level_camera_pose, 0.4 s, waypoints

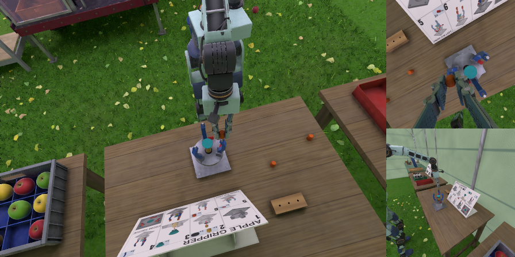R 22 606 328, 1 99 -13, -100 1 1, 19. Base. Camera 1725, -10 86 50, 99 12 0
R506652332501599487400501501019 B500500500

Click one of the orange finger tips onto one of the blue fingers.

R505655332501599487400501501000
